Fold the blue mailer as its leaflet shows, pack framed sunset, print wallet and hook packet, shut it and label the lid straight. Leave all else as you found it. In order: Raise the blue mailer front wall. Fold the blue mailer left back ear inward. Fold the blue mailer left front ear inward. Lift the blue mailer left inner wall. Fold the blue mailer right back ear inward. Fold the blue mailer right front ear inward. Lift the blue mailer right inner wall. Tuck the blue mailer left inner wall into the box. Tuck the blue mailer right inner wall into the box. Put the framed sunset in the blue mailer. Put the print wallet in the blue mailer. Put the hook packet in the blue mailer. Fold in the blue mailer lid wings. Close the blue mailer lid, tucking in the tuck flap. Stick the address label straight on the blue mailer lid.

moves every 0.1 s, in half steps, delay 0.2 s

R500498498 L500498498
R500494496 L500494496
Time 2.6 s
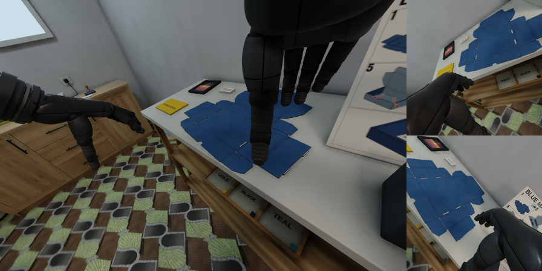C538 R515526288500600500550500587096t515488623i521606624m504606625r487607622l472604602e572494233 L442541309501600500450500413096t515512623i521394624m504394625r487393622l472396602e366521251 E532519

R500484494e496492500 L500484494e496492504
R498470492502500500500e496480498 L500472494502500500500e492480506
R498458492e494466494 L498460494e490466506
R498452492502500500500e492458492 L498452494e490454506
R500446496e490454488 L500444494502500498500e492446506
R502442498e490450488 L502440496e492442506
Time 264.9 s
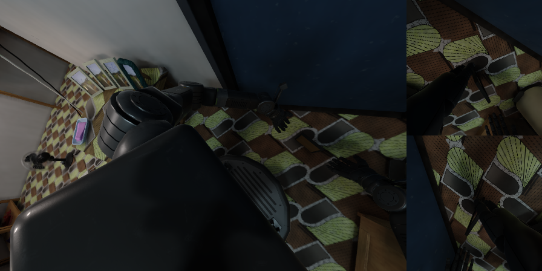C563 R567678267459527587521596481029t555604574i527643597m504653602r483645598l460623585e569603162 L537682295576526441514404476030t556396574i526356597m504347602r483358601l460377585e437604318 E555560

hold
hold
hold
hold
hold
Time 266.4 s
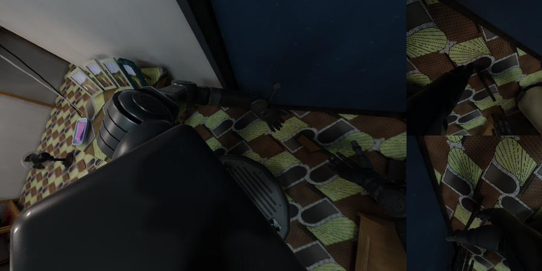C563 R567674266459526587521596481081t550517624i521611622m504614624r487618617l467613596e570602160 L533680296576526441514404476030t556396574i526356597m504347602r483358601l460377585e433602319 E555560

Rt494494498m500498500l502497502
Li500501501r499496495
Rl501498501 Lt514512507i499507508m500503504
Rl500499501 Lt523539524i497517516m500515513r501502502l501502502
Rl500499501 Lt509568541i496525520m500530519r503517514l504507508
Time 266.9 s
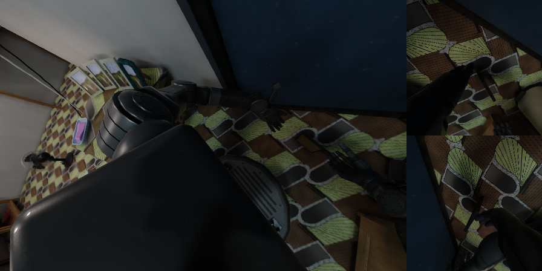C563 R567674266459526587521596481096t515488623i521606624m504606625r488607621l472605602e570602160 L533680296576526441514404476029t556396574i526356597m504347602r483358601l460377585e433602319 E555560

Lt470587543i496525517m500535517r504530519l509514514
Rl500501500 Lt441580526m500530510r503526514l510513513
Lt453549508i499513506l506508507
Lt472524497m500508501r501506501l503503503
Lt489508498r501504501l501503502
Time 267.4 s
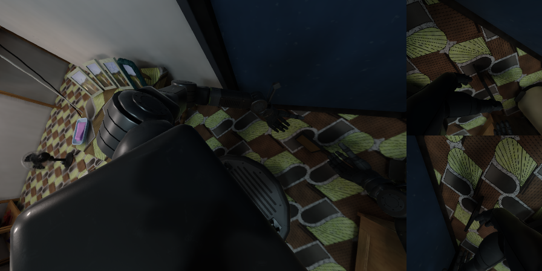C563 R567674266459526587521596481096t515488623i521606624m504606625r488607621l472604603e570602160 L533680296576526441514404476088t545489626i522386621m504386624r486386620l469390598e433602319 E555560

Rl500501499
Ll501501501
hold
hold
hold
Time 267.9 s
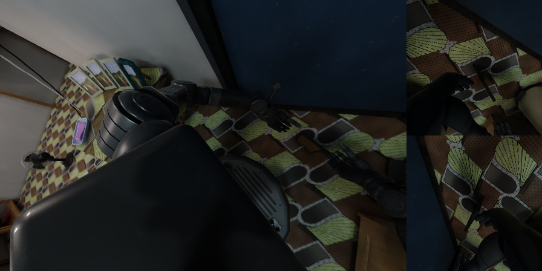C563 R567674266459526587521596481096t515488623i521606624m504606625r488607621l473602604e570602160 L533680296576526441514404476096t516512623i521394624m504394625r488393622l472398603e433602319 E555560

hold
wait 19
R478508514498494494500t500505501i500497501m500498500r500498500l499498501 L474496499510512500500
R455520527496488490500t500511501i500489501m500493500r500493500l499493503 L448496503520524498500
R441530539496484486500t500515501i500484501m500488500r500488500 L430498505526530499500
R449534537496484484500t500507500m500488500r500488500l500495502 L434498505526530499500
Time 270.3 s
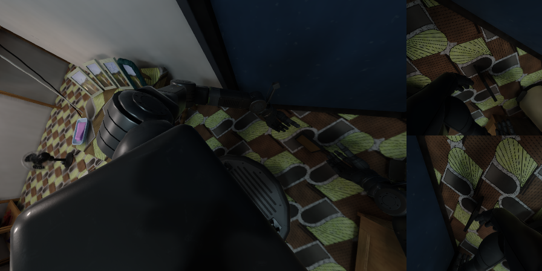C563 R564676267457528586523595481096t515491624i521604625m504605625r488606621l473598605e569602160 L530680296573529438513405472096t516512623i521394624m504394625r488393622l472396602e432602320 E555560

R465528529494480478500t500506500i500496500m500495500r500494500 L446500505528532499500
R482518520495476474500i500499500m500495500r500495500 L458502505528532499500
R496508512493472470500t500506500i500497500m500499500 L472502503526532499500e498484514
R498506508493470470500t500501500i500499500m500498500 L482500502526530499500e504488514
R498504508493470470500m500498500r500499500 L490500502526530499500e506492510
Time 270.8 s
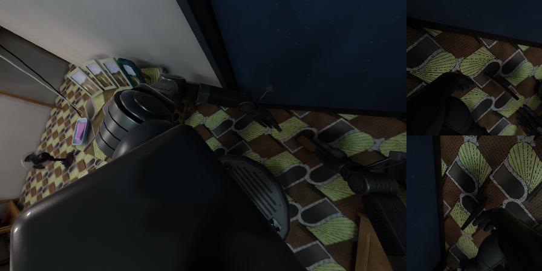C563 R555683274449539577542589482072t515504624i521590625m504592625r488592621l473589609e565608170 L516681297556543429501414449096t515512623i521394624m504394625r488393622l472396602e424595323 E555560

R498506508493470470500 L490500502526532499500
R498504508493470470500 L488500502526532501500
R498506508491470470500e511492534 L488500502528532501500
R498506510493470472500 L490502502528530499500
R500506510493470470500 L490502502528530499500
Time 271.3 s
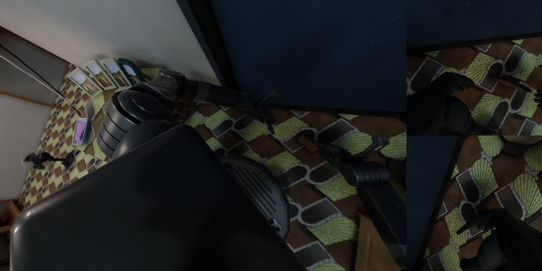C564 R555685276444558559566574490069t515505624i521589625m504590625r488590621l473589609e567607177 L512682298538558428484427434096t515512623i521394624m504394625r488393622l472396602e425593326 E555560

R498506508493468470500 L488502500526530499500
R498506508493470470500 L488502500526532499500
R500508508493470470500 L488504500526532499500
R500508510493470470500 L490502502526530499500
R498508508493470470500 L488502500526530499500
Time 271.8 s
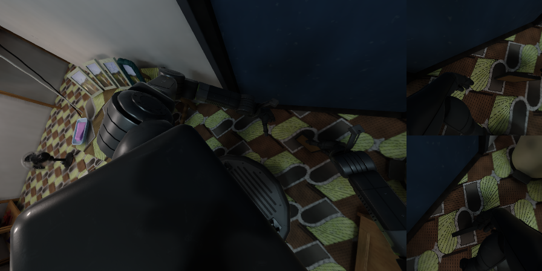C564 R555688277448575540583555505069t515505624i521589625m504590625r488590621l473589609e569606184 L509684299521573435464443426096t515512623i521394624m504394625r488393622l472396602e424592326 E555560

R498508508493470470500 L488502498528530499500
R500508508493470470500e499494534 L488504498528532499500
R498508508493470470500 L490504498526530501500
R498508506493470470500 L488504500526530501500
R496510506493470470500 L488504498526530499500
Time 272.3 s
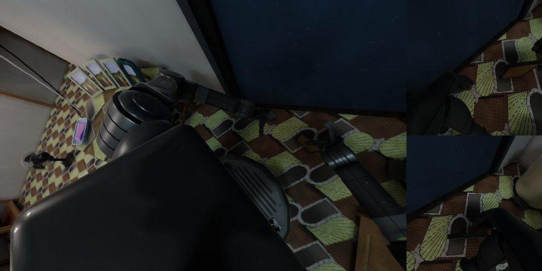C564 R555691279460589523591534525069t515505624i521589625m504590625r488590621l473589609e568605192 L505686300507586449444461427096t515512623i521394624m504394625r488393622l472396602e424593325 E555560

R498510508493470470500 L486504498526532499500e500500500
R498510508493470472500 L486504498526532499500e502500502
R498508508493470472500 L488504500528530499500
R496510506493470470500 L486504498528530499500
R496510506493470470500 L486504496526530499500
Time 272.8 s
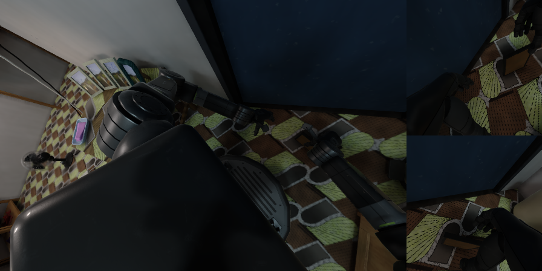C564 R555694280480598508588514546069t515505624i521589625m504590625r488590621l473589609e566605198 L502688300497595469426477437096t515512623i521394624m504394625r488393622l472396602e424593325 E555560

R496510506493472472500e485498528 L486504498526532501500
R498506504496482482500 L486506498526532501500
R498500502498492492500 L488506498526530499500
R500498498 L490504498516518498500
hold
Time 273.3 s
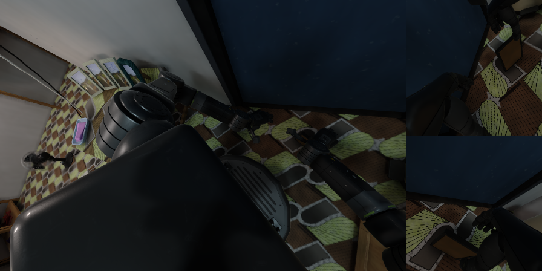C564 R556697281500600500578500563069t515505624i521589625m504590625r488590621l473589609e564605204 L499690301493599492411490455096t515512623i521394624m504394625r488393622l472396602e422594324 E555560

L500498500502502500500
hold
hold
hold
hold
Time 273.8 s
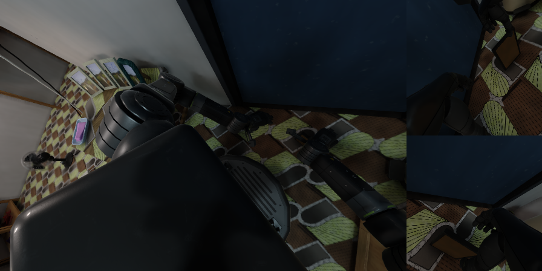C564 R555697281500600500578500563069t515505624i521589625m504590625r488590621l473589609e563605205 L498690301494600498408493460096t515512623i521394624m504394625r488393622l472396602e422594323 E555560

hold
R500514500t500505500i500495500m500495500r500495500l499497500
R500532500t500511500i500490500m500490500r500490500l499492500
R500544498t500512500i500488500m500488500r500488500l500491500
R500544498t500501500i500499500m499500500r500494500l500496499
R500542500t500507500i500497500m500499500r500494500l500497499
R498542500t499500500m500497500r500498500l500500499
R500542500t500504500i500495500r500497500l500498500
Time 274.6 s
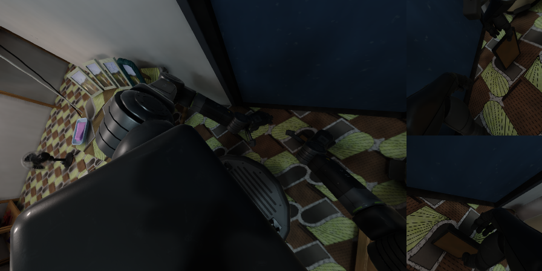C564 R556705281499600500578501563049t515515624i521579625m504580625r488579621l473580610e558608206 L498690301494600498408493460096t515512623i521394624m504394625r488393622l472396602e422594323 E555560

R500542498t500502500i500496500m500495500
R500526498t501508499i500496500m500499500l500498500
Rt501517497i500492499m500496499
Rt500502500i500498500m500499500
Rt499497501i500499500m500498500r500498500l500498500
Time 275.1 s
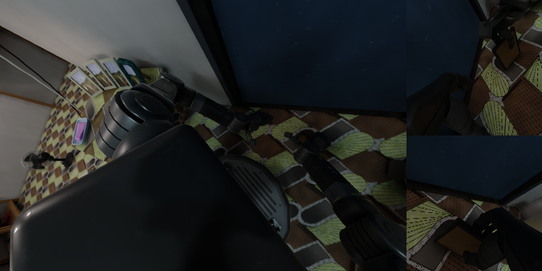C564 R555715281499600500578501563040t515520624i521574625m504576625r488575621l473577609e549611210 L498690301494600498408493460096t515512623i521394624m504394625r488393622l472396602e422594323 E555560

Rt499498502i500497501m500496501r500495500l500495500
Ri500496500l500495500
Rt500503500m500495500r500495500l500495500
Rt500503499i500497499m500499499r500496500
Rt500501500i500499500m500497500
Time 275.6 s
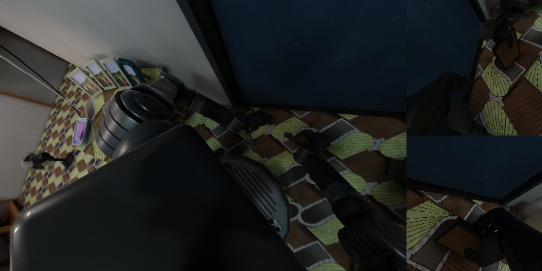C564 R555715281499600500578500563029t515525625i521568626m504571626r488571621l473572609e549611211 L498690301494600498408493460096t515512623i521394624m504394625r488393622l472396602e422594323 E555560

Rt500502500i500498500m500497500l500498500
Rt500504500i500497500m500496500r500495500l500495500
Rt500505500i500496500m500495500
R500498500t500504500i500496500m500495500r500495500l500495500
Rt500504500i500496500m500495500r500495500l500495500
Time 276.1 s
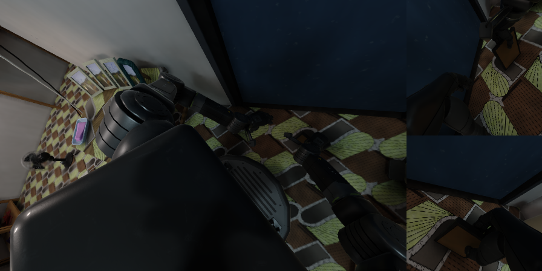C564 R556715281500600500578500563022t515529624i521565625m504566625r488566621l472568609e549611211 L498690301494600498408493460096t515512623i521394624m504394625r488393622l472396602e422594323 E555560

Rt500504500i500496500m500495500r500495500l500495500
Rt500504500i500496500m500495500r500495500l500495500
Rt500499500i500495500m500495500r500495500l500495500
Rt500506498i500498499m500499499r500499500
Rt501517494i500495497m500498498r500499499
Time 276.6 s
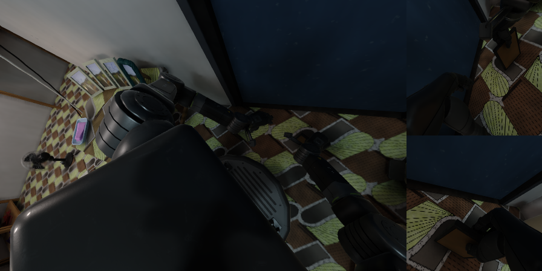C564 R556715281500600500578500563011t515533625i521559625m504559626r488559622l472560609e549611211 L498690301494600498408493460096t515512623i521394624m504394625r488393622l472396602e422594323 E555560

Rt502527490i500491496m500497498r500498499
Rt502526489i499488495m500494497
Rt502524490i499486495m500493497r500497499
Rr500496499
Rt501522491
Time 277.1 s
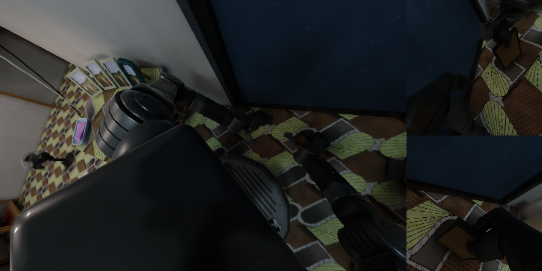C564 R556715281500600500578500563007t516537624i521560625m504559625r488557622l472556609e549611211 L498690301494600498408493460096t515512623i521394624m504394625r488393622l472396602e422594323 E555560

Ri500484494
hold
hold
R500478500e522492496
R500458500e540486489
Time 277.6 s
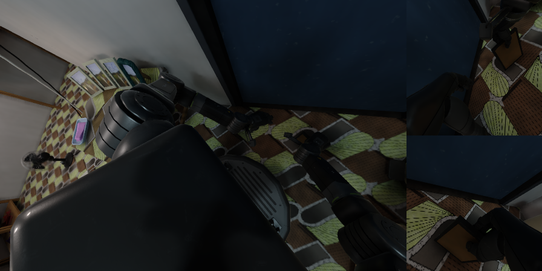C564 R555715281499600500578500563007t516537624i521560625m503558625r487556622l472556609e549611211 L498690301494600498408493460096t515512623i521394624m504394625r488393622l472396602e422594323 E555560

R502444500e550482483
R500446498e544486481
R500446498e540486483
R500448500t499522491m501493497r501496498e534486487
R500464500 L500496500
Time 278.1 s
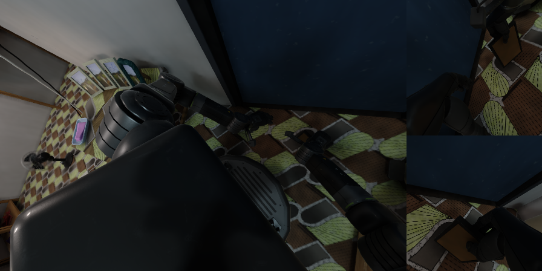C564 R556706281500600500578500563007t516537624i522560625m503558625r487556622l472556609e557608207 L498690301494600498408493460096t515512623i521394624m504394625r488393622l472396602e422594323 E555560

hold
R500496498
hold
hold
hold
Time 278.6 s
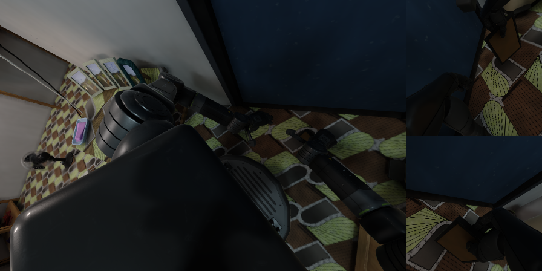C564 R555700281500600500578500563007t516536624i522559625m504558625r488556621l472556609e562606205 L498690301494600497408493460096t515512623i521394624m504394625r488393622l472396602e421594323 E555560

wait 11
Rt498522491
hold
hold
hold
hold
hold
hold
hold
hold
L500496500
R502486502502500498500e498488502 L502488502e504490502
R506468504e490468502 L504472504502500498500e504474498
R508448506502500498500e480442504 L506452504e504452492
